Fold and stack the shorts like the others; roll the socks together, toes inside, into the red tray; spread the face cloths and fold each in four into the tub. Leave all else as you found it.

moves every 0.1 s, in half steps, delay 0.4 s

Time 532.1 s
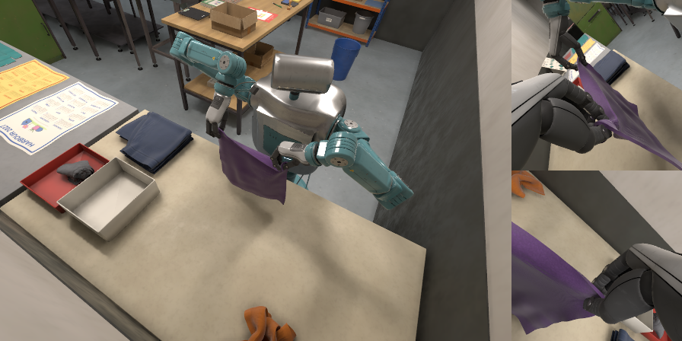C552 R478644405503600504446505416000t515542623i520556625m504554625e441609478 L531644372485598508585518450000t518458623i523443625m505448622e613644353

R499510499 L499522501500502497500e504500501
R500510500501502499500 L496524502e507504501
R500510500 L497526500499502499500
R500512497501500499500 L497528500500502497500
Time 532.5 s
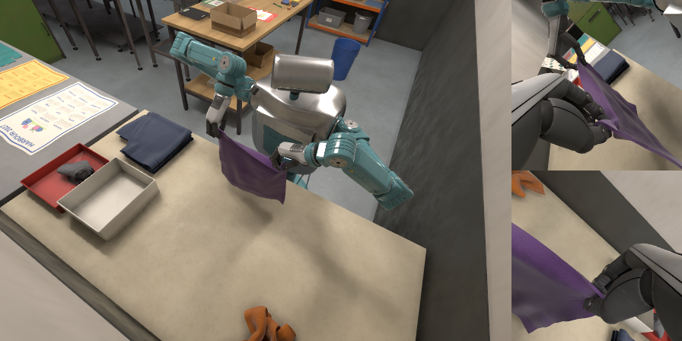C552 R478645405503600505446506416000t515542623i520556625m504554625e441610477 L531646372485598508585517450000t518458623i523443625m505448622e614646353

R500512497503500500500 L497528500500502497500
R499514499504500498500 L496528499500502497500
R498516496 L497528495499502499500
R494518492503500497500 L494526492499502499500
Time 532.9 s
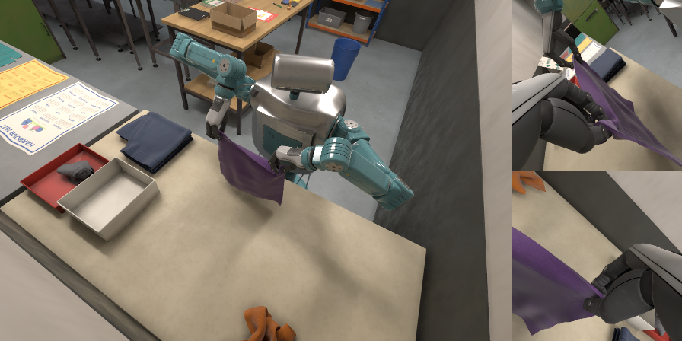C552 R478647405504600506446507416000t515542623i520556625m504554625e441610476 L530651372486599508584516448000t518458623i523443625m505448622e614647353

R489516485504500498500 L489520485499500499500
R485512478505500497500 L486514477499498499500
R481512473 L483512471
R480512471503500497500 L483510471500498500500
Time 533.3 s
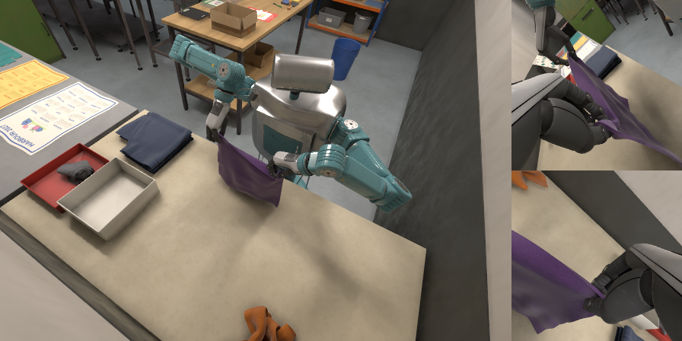C552 R478650404505600508446509416000t515542623i520556625m504554625e440611475 L529656372488599508584515447000t518458623i523443625m505448622e614649353

R481510470504500498500 L483510471500498500500
R481510470 L481510470500498500500
R480514469501500499500 L481514470500498500500
R478516470503500497500 L481516470500498500500
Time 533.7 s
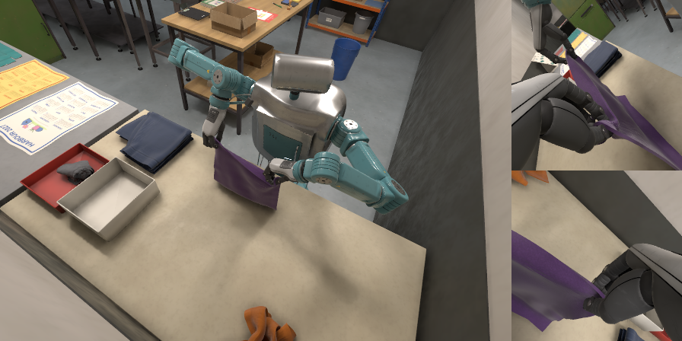C552 R475653400507599511446513417000t515542623i520556625m504554625e440613472 L526660367488599507584514448000t518458623i523443625m505448622e612651353

R480520471504500498500 L483520471500496500500
R481522470504500498500 L484522473499496499500
R483524471e500510484 L484524475499496499500e493502499
R483526474501500499500e502508486 L484524475499496501500
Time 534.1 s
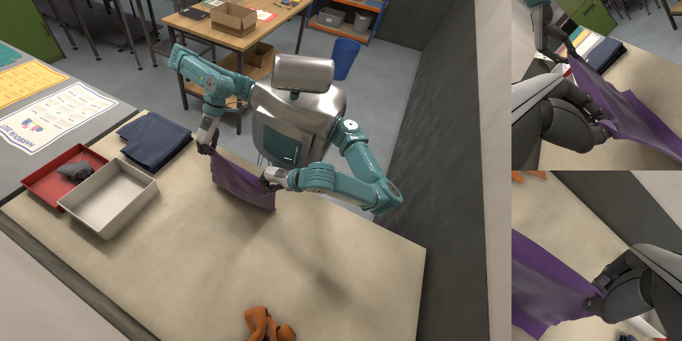C552 R471655394508599513446515417000t515542623i520556625m504554625e440616468 L522662361488599508585514449000t518458623i523443625m505448622e608652352

R483526474501500499500 L486524477499496501500
R483528474501500499500 L486528477
R482530476501500499500 L486528477500498500500
R483530477503500497500 L486528477500496500500
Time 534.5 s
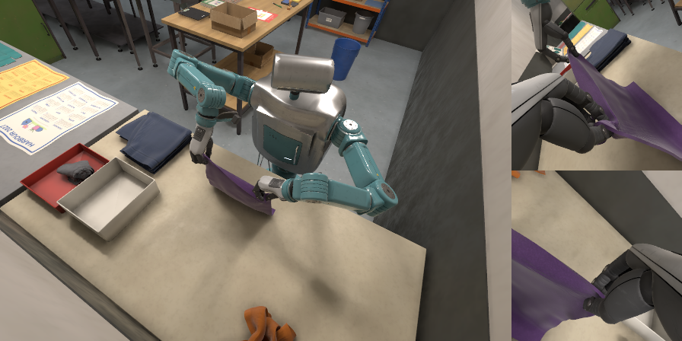C552 R467660388510598516447519417000t515542623i520556625m504554625e440619464 L519667356489599507586513451000t518458623i523443625m505448622e606653352

R484528475 L487528478
R484528475503500500500 L487528478500498500500
R484528475 L487528478500498500500
R486530477501500499500 L487526478500496500500
